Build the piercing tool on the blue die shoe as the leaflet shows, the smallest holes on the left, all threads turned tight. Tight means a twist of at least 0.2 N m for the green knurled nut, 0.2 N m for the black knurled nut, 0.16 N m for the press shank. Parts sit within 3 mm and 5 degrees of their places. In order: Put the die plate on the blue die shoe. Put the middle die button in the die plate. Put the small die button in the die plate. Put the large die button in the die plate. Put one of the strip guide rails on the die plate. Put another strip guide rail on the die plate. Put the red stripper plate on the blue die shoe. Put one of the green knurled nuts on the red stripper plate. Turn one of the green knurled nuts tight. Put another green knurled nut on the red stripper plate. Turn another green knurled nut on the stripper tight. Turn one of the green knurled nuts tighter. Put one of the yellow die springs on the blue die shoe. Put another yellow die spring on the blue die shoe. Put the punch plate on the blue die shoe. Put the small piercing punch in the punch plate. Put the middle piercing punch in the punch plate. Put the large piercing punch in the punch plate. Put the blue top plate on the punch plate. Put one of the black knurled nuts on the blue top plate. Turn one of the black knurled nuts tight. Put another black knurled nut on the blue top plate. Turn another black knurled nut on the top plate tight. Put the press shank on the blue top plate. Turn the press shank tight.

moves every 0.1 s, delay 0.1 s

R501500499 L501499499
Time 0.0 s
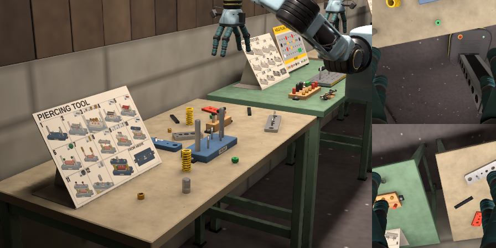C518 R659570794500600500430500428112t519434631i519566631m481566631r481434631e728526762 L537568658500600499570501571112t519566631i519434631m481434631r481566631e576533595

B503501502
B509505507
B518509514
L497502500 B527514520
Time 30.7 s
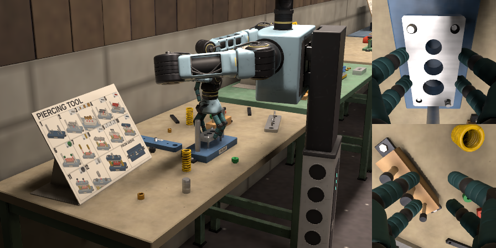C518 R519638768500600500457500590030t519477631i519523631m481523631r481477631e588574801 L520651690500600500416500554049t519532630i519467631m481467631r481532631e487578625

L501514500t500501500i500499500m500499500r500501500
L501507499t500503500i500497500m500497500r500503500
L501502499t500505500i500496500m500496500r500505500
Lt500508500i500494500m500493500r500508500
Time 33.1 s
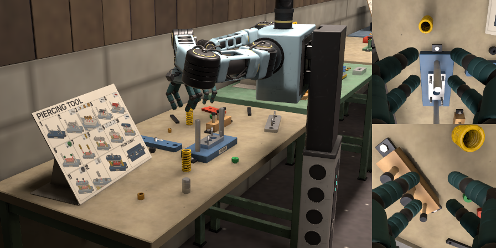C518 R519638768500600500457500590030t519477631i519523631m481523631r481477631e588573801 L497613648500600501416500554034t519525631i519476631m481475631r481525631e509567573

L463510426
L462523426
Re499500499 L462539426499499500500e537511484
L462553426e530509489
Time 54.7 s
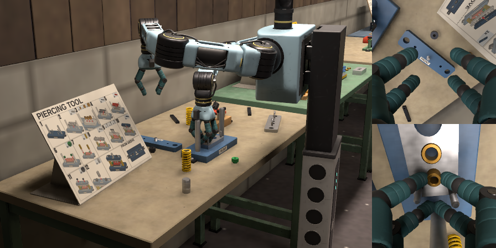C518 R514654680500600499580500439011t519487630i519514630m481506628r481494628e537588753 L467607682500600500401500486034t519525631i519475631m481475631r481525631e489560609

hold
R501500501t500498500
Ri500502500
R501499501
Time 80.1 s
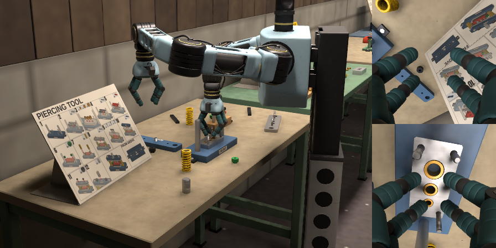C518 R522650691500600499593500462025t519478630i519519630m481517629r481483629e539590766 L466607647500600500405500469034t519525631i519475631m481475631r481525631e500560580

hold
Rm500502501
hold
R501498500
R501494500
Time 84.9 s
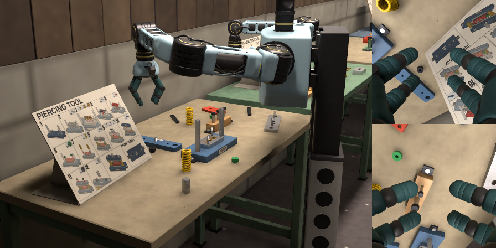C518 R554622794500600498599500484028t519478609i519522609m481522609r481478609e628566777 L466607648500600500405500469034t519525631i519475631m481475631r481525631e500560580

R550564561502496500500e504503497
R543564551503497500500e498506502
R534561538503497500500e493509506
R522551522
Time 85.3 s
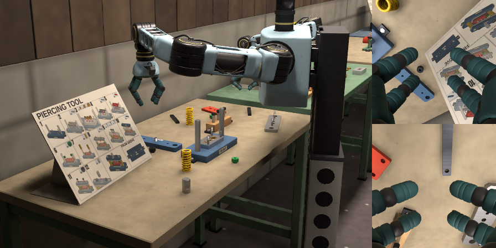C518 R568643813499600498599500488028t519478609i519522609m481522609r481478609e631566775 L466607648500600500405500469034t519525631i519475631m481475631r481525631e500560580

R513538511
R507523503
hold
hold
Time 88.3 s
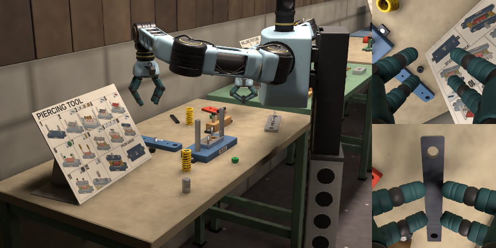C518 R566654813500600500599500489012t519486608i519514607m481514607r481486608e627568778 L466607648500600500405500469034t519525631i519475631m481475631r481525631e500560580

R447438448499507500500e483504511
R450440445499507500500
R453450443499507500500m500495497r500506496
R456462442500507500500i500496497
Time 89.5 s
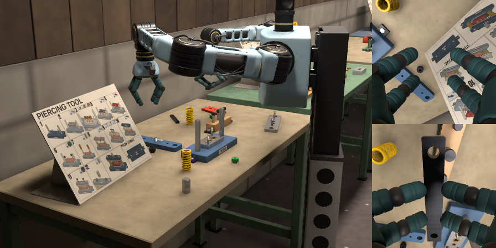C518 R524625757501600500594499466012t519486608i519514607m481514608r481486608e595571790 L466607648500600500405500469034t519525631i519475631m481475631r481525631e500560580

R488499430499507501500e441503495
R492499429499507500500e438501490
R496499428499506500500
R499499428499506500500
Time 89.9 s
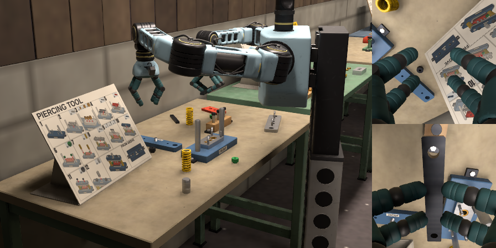C518 R519625735500600501591500459012t519486608i519514608m481514608r481486608e576573789 L466607648500600500405500469034t519525631i519475631m481475631r481525631e500560580

R503499426499506500500
R506500425499507500500
R510502424499507500500
R513508425499506500500
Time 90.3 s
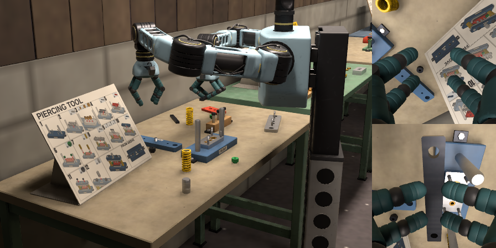C518 R519625715501600501588500453012t519486608i519514608m481514608r481486608e555574782 L466607648500600500405500469034t519525631i519475631m481475631r481525631e500560580

R514520432499505500500
R513534443499504500500
R511545461
R508549477499502501500
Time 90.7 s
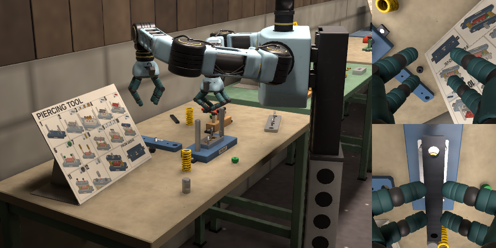C518 R523632691501600501585500447012t519486608i519514608m481514608r481486608e537578767 L466607647500600500405500469034t519525631i519475631m481475631r481525631e500560580

R505543489
R503532496e501514498
R502519499e501506499
R501509500
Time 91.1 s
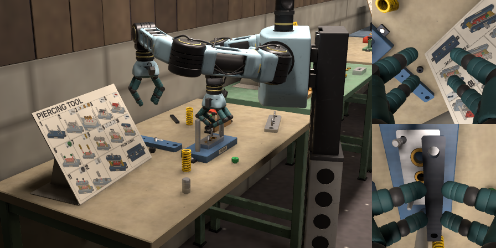C518 R524645687501600501584500446012t519486608i519514608m481514608r481486608e534585762 L466607647500600500405500469034t519525631i519475631m481475631r481525631e501560580

hold
hold
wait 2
R501503501
R502507502499499500500
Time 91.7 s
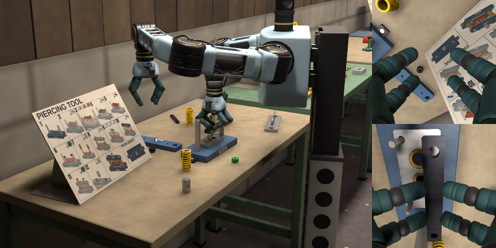C518 R524647686500600500584500446012t519486608i519514608m481514608r481486608e534585762 L466607647500600500405500469034t519525631i519475631m481475631r481525631e501560580

R502510502
R501510501
R501509501
R501507500
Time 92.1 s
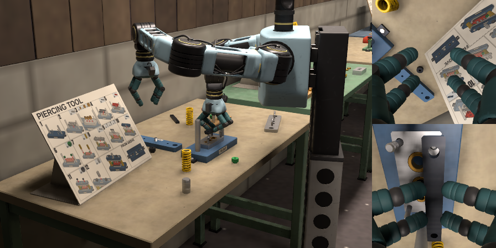C518 R524649687500600499585499447012t519486608i519514608m481514608r481486608e535587762 L466607647500600500405500469034t519525631i519475631m481475631r481525631e500560580

R501505500
R501503500
hold
hold
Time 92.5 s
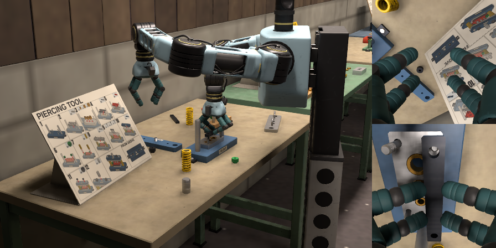C518 R524652687500600499585499447012t519486608i519514608m481514608r481486608e535588762 L466607647500600500405500469034t519525631i519475631m481475631r481525631e500560580

hold
R501502500
R501504500
R501506500
R501506500
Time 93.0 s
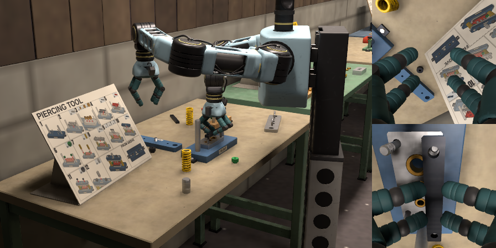C518 R524653687500600499585499447012t519486608i519514608m481514608r481486608e535588762 L466607647500600500405500469034t519525631i519475631m481475631r481525631e500560580

R501504500
R501502500
hold
hold
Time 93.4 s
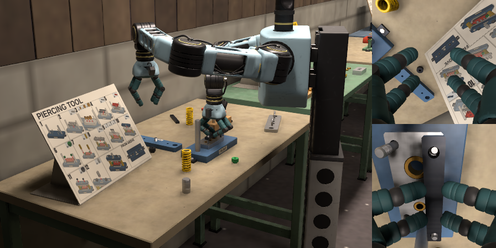C518 R524655687500600499585499447012t519486608i519514607m481514608r481486608e535589762 L466607647500600500405500469034t519525631i519475631m481475631r481525631e500560580

hold
R501504500t500503498i500496498m500496498
R501508500
R501512500
R501513500t500502498i500497498m500497498r500504497
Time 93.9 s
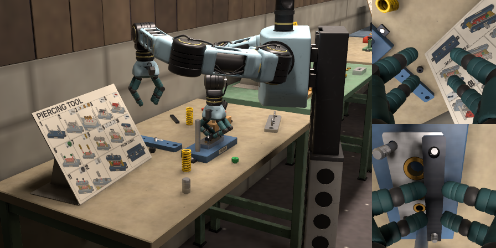C518 R524655687500600499585499447012t519486608i519515608m481514608r481486608e535589762 L466607647500600500405500469034t519525631i519475631m481475631r481525631e500560580

Rt500501499i500499499m500499499r500501499
Rt500499500i500501500m500501500r500499500
R501501500t500497500i500503500m500503500r500497500
hold
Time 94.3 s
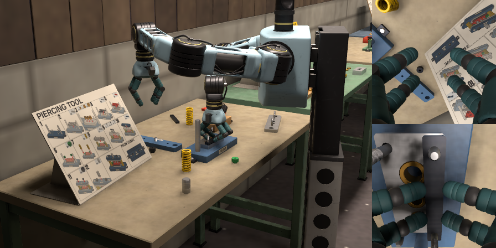C518 R524659687500600499585499447014t519485607i519516608m481515608r481485608e536591761 L466607647500600500405500469034t519525631i519475631m481475631r481525631e500560580

Rt500498500
Rt500499501m500501500r500499500
Rt500499502i500501501r500498501
Rt500499501m500501501
Rt500499501
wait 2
R501491501
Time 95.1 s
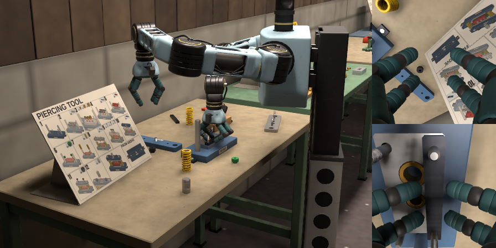C518 R524659687500600499585499447021t519482609i519519609m481518609r481481609e536591761 L466607647500600500405500469034t519525631i519475631m481475631r481525631e500560580

R501481501t500496500i500503500m500503500r500497500
R499463504500499500500
R498450509501498500500i500503500m500503500
R492445524501495500500
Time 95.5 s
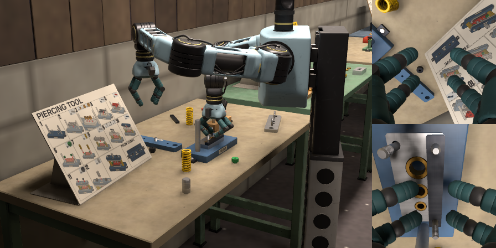C518 R524652687500600499585499447027t519478609i519521609m481521609r481479609e536589762 L466607647500600500405500469034t519525631i519475631m481475631r481525631e500560580

R486449540500492500500
R479463557500488500500
R475478569500485499500
R473490575501483499500e548483539
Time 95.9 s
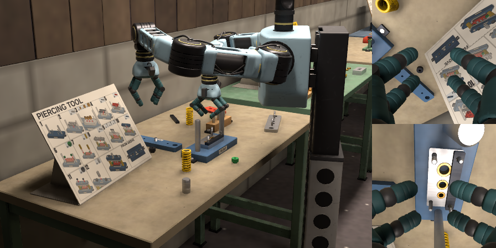C518 R519637700500600499589500455028t519478609i519522609m481522609r481478609e542580771 L466607647500600500405500469034t519525631i519475631m481475631r481525631e501560580

R472495577501482500500
R471498578501481500500
R471499578501481500500
R471500578501481500500
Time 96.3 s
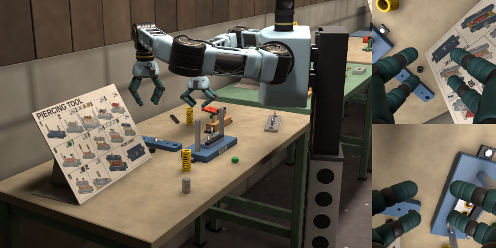C518 R510636725501600499597499474028t519478609i519522609m481522609r481478609e557576783 L466607647500600500405500469034t519525631i519475631m481475631r481525631e501560580

R471500578501481501500
R471500578501481501500
R471500578501481501500
R471501578501481501500
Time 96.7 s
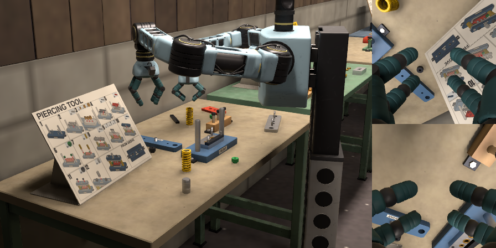C518 R500636749501600499600499495028t519478609i519522609m481522609r481478609e566575787 L466607648500600500405500469034t519525631i519475631m481475631r481525631e501560580

R472504578501481501500
R472516578501481501500
R473530575501483501500
R477545563502486501500e477512490
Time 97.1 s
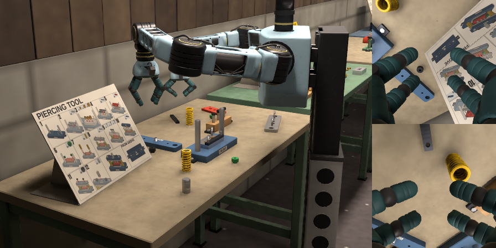C518 R491638774501600498599499516028t519478609i519522609m481522609r481478609e567575787 L466607648500600500405500469034t519525631i519475631m481475631r481525631e501560580

R483554549502490501500
R490550531
R496540516
R500524506
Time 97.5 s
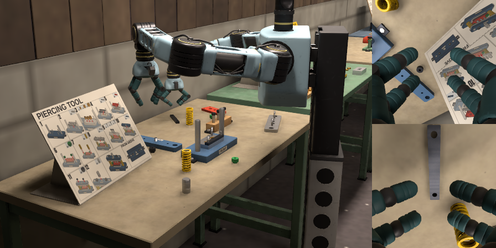C518 R485654789501600498596499526028t519478609i519522609m481522609r481478609e560580784 L466607648500600500405500469034t519525631i519475631m481475631r481525631e501560580

R501512502
R501504500
hold
hold
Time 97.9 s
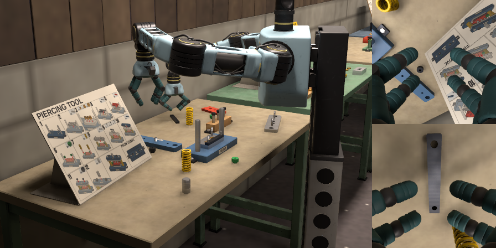C518 R485658790501600499596500527028t519478609i519522609m481522609r481478609e558582783 L466607648500600500405500469034t519525631i519475631m481475631r481525631e501560579

hold
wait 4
R501502498
R502506498
R502514498
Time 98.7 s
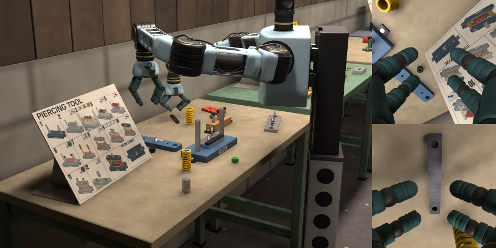C518 R485659790500600500596500527028t519478609i519522609m481522609r481478609e558582783 L466607648500600500405500469034t519525631i519475631m481475631r481525631e501560580

R503521498
R502525498
R501526498t500505500i500495500m500495500r500505500
R501522499
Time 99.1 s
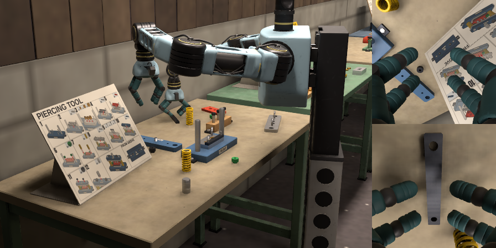C518 R486666790501600500596499527028t519478609i519522609m481522609r481478609e557584782 L466607648500600500405500469034t519525631i519475631m481475631r481525631e501560580

R501516499t500505500i500495500m500495500
R501509499t500505500i500495500m500495500r500504500
Rt500503498i500495497m500495497r500504498
Rt500506496i500491494m500490494r500510494
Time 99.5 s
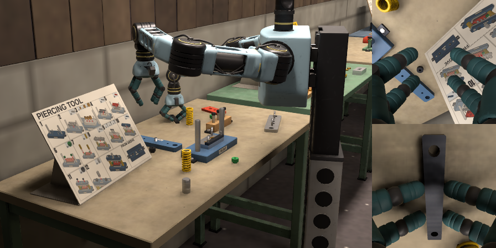C518 R485670790500600500596500527015t519485609i519516609m481516609r481484609e556587780 L466607647500600500405500469034t519525631i519475631m481475631r481525631e501560580

Ri500491494m500491494
Ri500493496m500493496
Rr500507496
hold
R502499500t500503498
R502494500
R502485498i500494497
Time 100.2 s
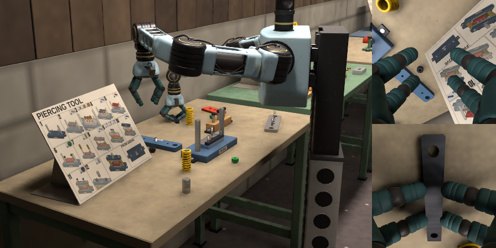C518 R485671790500600500596500527012t519486607i519514607m481514607r481486607e556587780 L466607647500600500405500469034t519525631i519475631m481475631r481525631e500560580

R504469491500501500500
R507453481500503501500r500506496
R512442466500507500500
R517437451500510500500
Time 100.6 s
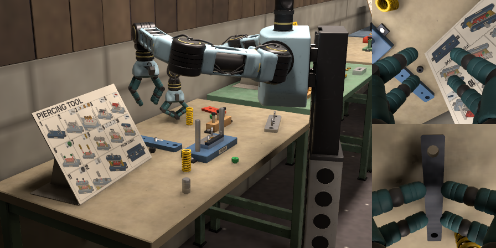C518 R486666789500600500597500526012t519486607i519514608m481514608r481486607e559584783 L466607648500600500405500469034t519525631i519475631m481475631r481525631e501560580

R521435439500514499500
R523435432500516499500
R524436429500518499500e506481504
R525440428499518499500e497482500
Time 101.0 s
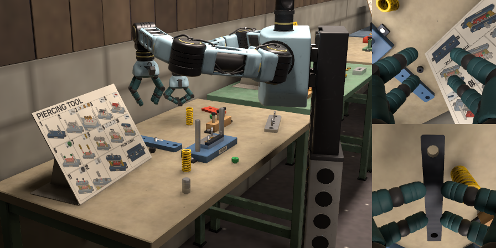C518 R491644771499600500599501512012t519486607i519514608m481514608r481486607e566577786 L466607648500600500405500469034t519525631i519475631m481475631r481525631e501560580

R525452428499519499500
R525465428499519498500
R525479428499519498500
R525490427499519498500
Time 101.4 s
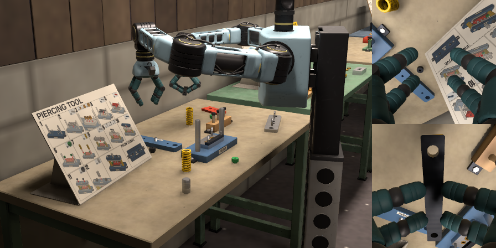C518 R498627748499600500600501492012t519486607i519514608m481514608r481486607e565572786 L466607648500600500405500469034t519525631i519475631m481475631r481525631e500560580

R525496427499519499500
R525499427499519499500
R525502427499518500500e460498477
R525507427499518500500e457500471
